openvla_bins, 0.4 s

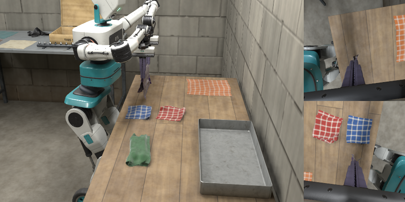R -50 -142 2040, 0 91 41, -99 -5 10, 2. L -25 -243 2267, 0 91 41, 99 5 -9, 2. Base. Camera 876, 0 -91 -41

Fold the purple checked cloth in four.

128 128 128 128 128 128 7 128 128 128 128 128 128 0 128 128 128
